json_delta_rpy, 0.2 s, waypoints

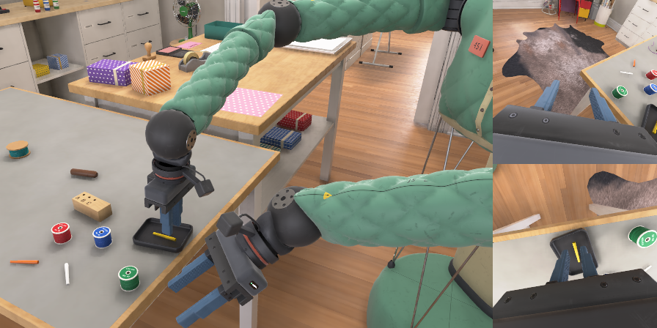R 951 142 47, 7 -5 -100, 60 80 0, 22. L 951 390 99, 84 9 -53, 10 -99 0, 58. Camera 960 813 573, -21 -84 -50, -97 23 1

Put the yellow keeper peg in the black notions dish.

{"right": {"position": {"x": -0.4, "y": -0.7, "z": 45.0}, "rotation": {"roll": 0.6, "pitch": 0.5, "yaw": -0.5}}, "left": {"position": {"x": 0.2, "y": -0.4, "z": 0.2}}}
